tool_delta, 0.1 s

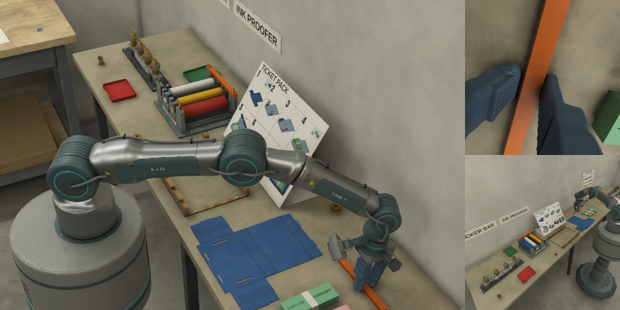R 328 1312 1118, -14 99 -7, -88 -15 -44, 24. Base. Camera 1324, 0 61 79, 100 1 0

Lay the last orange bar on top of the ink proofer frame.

R501499503501500500476 B500500500
